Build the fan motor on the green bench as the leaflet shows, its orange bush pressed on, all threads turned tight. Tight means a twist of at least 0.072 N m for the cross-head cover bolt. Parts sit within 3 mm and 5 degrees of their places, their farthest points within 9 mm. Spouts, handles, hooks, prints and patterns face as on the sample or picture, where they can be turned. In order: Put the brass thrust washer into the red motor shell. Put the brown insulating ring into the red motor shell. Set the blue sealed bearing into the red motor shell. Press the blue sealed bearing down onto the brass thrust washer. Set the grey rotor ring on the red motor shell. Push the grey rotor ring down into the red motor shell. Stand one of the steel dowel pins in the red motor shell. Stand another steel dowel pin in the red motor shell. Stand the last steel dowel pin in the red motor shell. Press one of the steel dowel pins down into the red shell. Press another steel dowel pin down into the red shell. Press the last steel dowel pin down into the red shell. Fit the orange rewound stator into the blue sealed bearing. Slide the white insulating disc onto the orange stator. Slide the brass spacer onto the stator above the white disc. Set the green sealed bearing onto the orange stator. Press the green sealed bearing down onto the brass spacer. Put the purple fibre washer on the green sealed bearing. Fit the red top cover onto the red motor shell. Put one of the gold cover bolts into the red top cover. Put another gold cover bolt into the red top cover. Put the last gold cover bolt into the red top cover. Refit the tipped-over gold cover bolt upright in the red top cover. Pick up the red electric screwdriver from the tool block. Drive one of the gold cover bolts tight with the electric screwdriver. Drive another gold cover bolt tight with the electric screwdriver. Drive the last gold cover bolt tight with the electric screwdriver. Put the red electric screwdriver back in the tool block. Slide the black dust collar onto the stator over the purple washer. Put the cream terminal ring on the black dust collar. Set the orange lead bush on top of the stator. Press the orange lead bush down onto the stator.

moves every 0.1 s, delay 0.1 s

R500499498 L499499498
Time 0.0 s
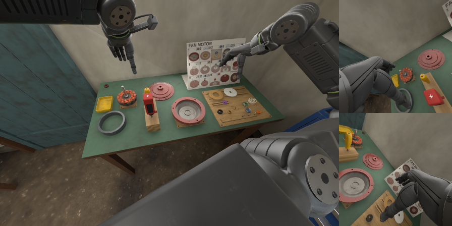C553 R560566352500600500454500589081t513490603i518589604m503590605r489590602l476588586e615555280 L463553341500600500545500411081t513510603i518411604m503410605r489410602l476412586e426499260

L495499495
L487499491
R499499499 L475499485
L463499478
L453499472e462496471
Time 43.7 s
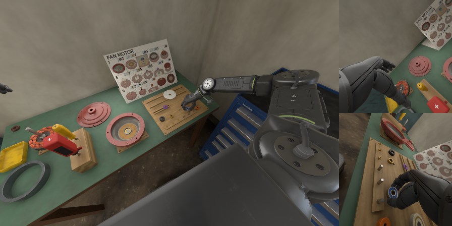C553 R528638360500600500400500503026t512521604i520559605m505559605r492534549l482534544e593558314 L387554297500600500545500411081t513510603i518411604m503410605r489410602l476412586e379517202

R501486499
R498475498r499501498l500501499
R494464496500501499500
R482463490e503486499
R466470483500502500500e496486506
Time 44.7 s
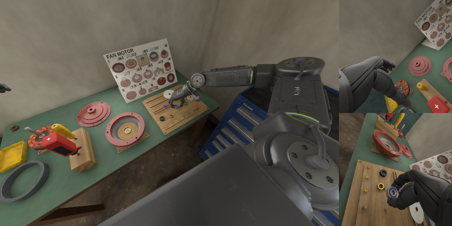C553 R503623350501600500400501506026t512521604i520559605m505559605r491535547l482534543e587549319 L387553297500600500545500411081t513510603i518411604m503410605r489410602l476412586e380517203

R439499470500502501500e457491525
R439499470e453493524
R439499470499502501500e450495522
R439499471e446497520
R439499471500502501500e444500517
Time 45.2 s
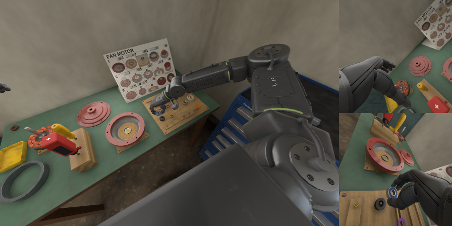C553 R475623337501600500400501508026t512521604i520559605m505559605r491535547l482534543e567546329 L387553297500600500545500411081t513510603i518411604m503410605r489410602l476412586e380517202

R439499471
R440500470500502501500
R442500472500502501500
R445502473500502501500
R451505477500502501500e451512500
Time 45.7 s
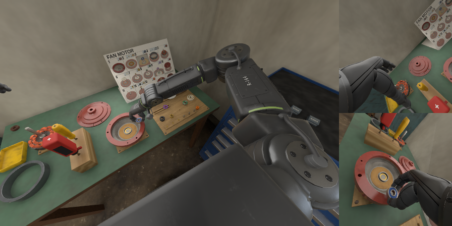C553 R451624326500600500401500510026t512521604i520559605m505559605r491535547l482534543e545550333 L387553297500600500545500411081t513510603i518411604m503410605r489410602l476412586e380517202

R459509480
R470512485
R482514490
R491513495
R497508498
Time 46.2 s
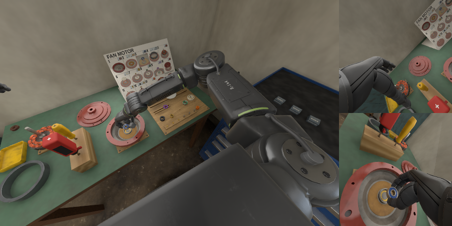C553 R441628321500600500401500512026t512521604i520559605m505559605r491535547l482534543e532555332 L387553297500600500545500411081t513510603i518411604m503410605r489410602l476412586e380517202

hold
hold
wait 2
Rt502511498r500501499l500501499
R502499500
hold
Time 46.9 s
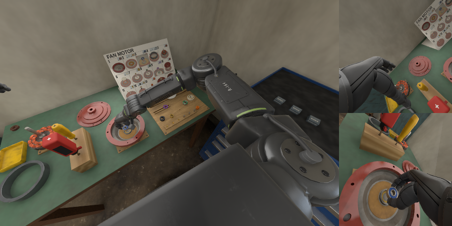C553 R440629321500600500401500512026t513521604i520560605m505559605r491536547l482535543e532556332 L387553297500600500545500411081t513510603i518411604m503410605r489410602l476412586e380517202

R502499500
hold
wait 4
R501504499
R501509499
R501512499
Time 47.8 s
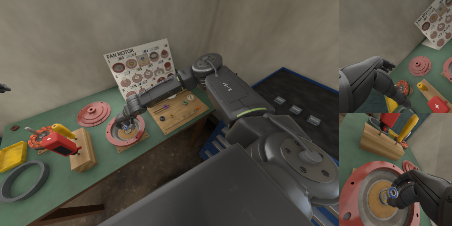C553 R441630321500600500401500512026t513521604i520560605m505559605r491536546l482535542e532556332 L387553297500600500545500411081t513510603i518411604m503410605r489410602l476412586e380517202

R502511499
R502509499
R502507499
hold
hold
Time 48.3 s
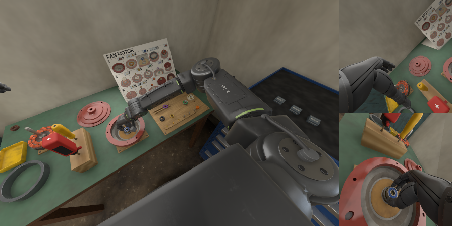C553 R441634321500600500401500512026t513521604i520560605m505559605r491536546l482535542e531559331 L387553297500600500545500411081t513510603i518411604m503410605r489410602l476412586e380517202

hold
R501501500t500509498i499496499m500496499
Rt500503500i500499500m500499500
Rt500499500i500501500m500501500
Rt500499500i500501500m500502500
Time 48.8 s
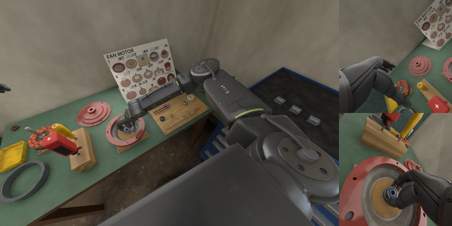C553 R441634321500600500401500511027t513520605i520560605m505559605r491536546l482535542e531559331 L387553297500600500545500411081t513510603i518411604m503410605r489410602l476412586e380517203

Rt500499500i500502500m500503501
Rt500498500i500503500m500504501
Rt500497500i500505500m500506501
Rt500497500i500503500m500507501
Ri500501500m500507501
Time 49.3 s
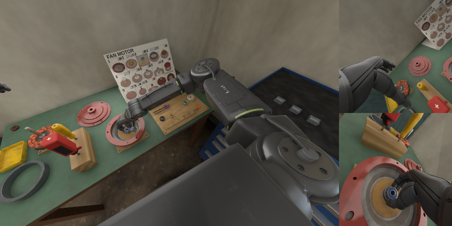C553 R441634321500600500401500512033t513517605i520564605m505560604r491536546l482535542e531559331 L387553297500600500545500411081t513510603i518411604m503410605r489410602l476412586e380517203

Rm500507501
R501500499
R501497499m500501501r500500501l500500501
R501494499m500498500r500497503l501497502
R501491499m500497500r500498505l501498504
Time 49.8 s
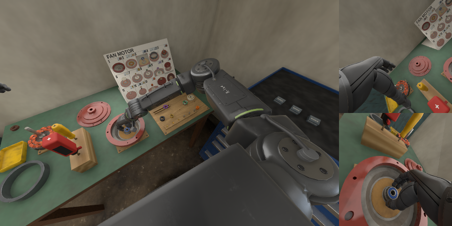C553 R441634321500600500401500512038t513515605i520564605m505567606r491536547l481535543e531559331 L387553297500600500545500411081t513510603i518411604m503410605r489410602l476412586e380517202

R501491499r500499503l501498503
R501493499r500500502l500500504
Rr500501503
Rl500500503
Rt499500500r500500504
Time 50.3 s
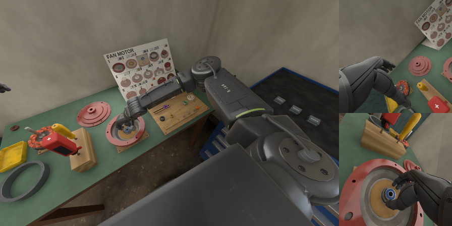C553 R441632321500600500401500512037t513515605i520564605m505564605r492534553l482533548e532558332 L387553297500600500545500411081t513510603i518411604m503410605r489410602l476412586e380517202

Rr500500502
Rl500500501
Rt500506500i499494500m500494500r500500501
Rt500512500i499488500m500489500
Rt500512500i500488500m500488500
Rt501506498i500497499m500497499
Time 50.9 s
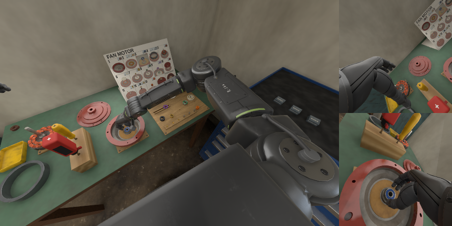C553 R441632321500600500401500512018t512524605i520555606m505555606r492534556l482533550e532558332 L387553297500600500545500411081t513510603i518411604m503410605r489410602l476412586e380517202

Rt502523491i499489496m499489495r500500498l501500498
Rt500502500i500498500m500498500r500499500l501500500
Rt502517494i499490498m500490497r500500499l500500499
Rt504525485i498485494m500486493r500500498l500500498
Rt500496502i500501501m500501501r500500501l500500501
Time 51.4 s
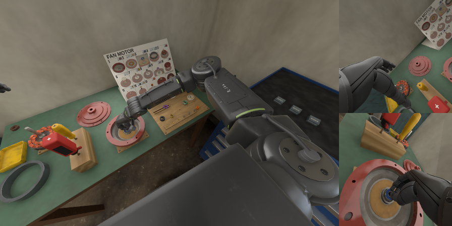C553 R441632321500600500401500512000t514539601i519547604m505547603r492534555l482533549e532558332 L387553297500600500545500411081t513510603i518411604m503410605r489410602l476412586e380517202

Rt499487505i500504502r500500501
Rm500506504
Rm500503501
R500500500m500501501
hold
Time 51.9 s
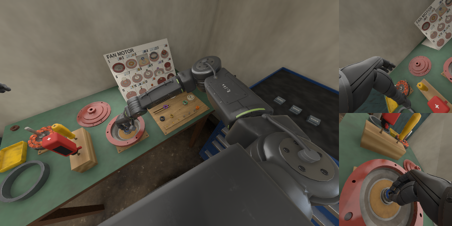C553 R441632321500600500401500512008t513529605i520550606m506550605r492534555l482533550e532558332 L387553297500600500545500411081t513510603i518411604m503410605r489410602l476412586e380517202

hold
hold
R501501499m500501500
R501504499
R502506499
R502508499
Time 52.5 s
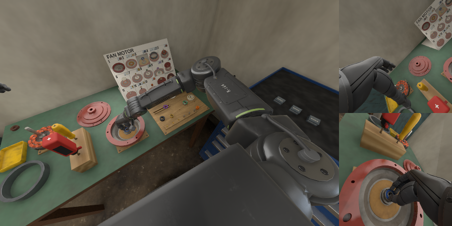C553 R440632321499600500401499512008t513528605i520549605m505549605r492534555l482533550e531558332 L387553297500600500545500411081t513510603i518411604m503410605r489410602l476412586e380517203

R503511499i500501500
R503513499e497504499
R503515500e497504499
R503516500i500501500e498506499
R503516500e499508499
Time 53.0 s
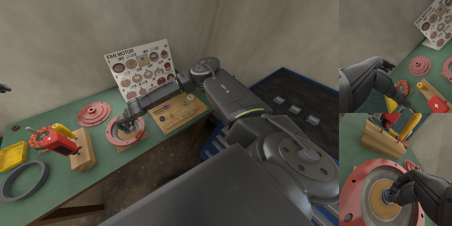C553 R440633321499600500401499511008t512529604i520549605m505549604r492534555l482533550e530558332 L387553297500600500545500411081t513510603i518411604m503410605r489410602l476412586e379517204

Re499508499
Ri501502501
Rm500502501
Rm500502501
Rm500501501
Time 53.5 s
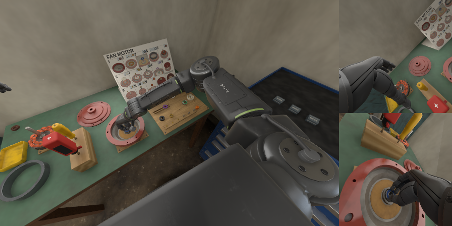C553 R440633321499600500401499511008t512530604i520550605m505550605r492534555l482533550e530558332 L386553298500600500545500411081t513510603i518411604m503410605r489410602l476412586e379517204

Rm500501501
R502516500t501498501
R502517500
R502518500
R502519501i500502501
Rt501497501
Rm500501502
Rt501497502
R503519501t502497502
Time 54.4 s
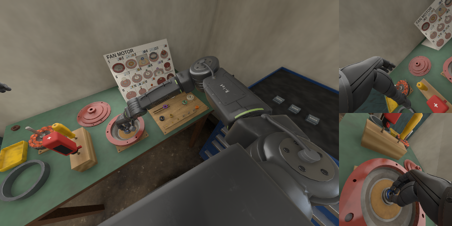C553 R439633322499600500401499511008t512529604i520549605m505549605r492534555l482533550e529558333 L386553298500600500545500411081t513510603i518411604m503410605r489410602l476412586e379517204

Ri501503502m500502502
hold
R502516501t502492501i501507501m500506501
R502511500t502492501i501508501m500507501
R502505500t502491501i501509501m500508501
R501501500t503490502i501509501m500507501
R501496499t503490502i501510501m500507501
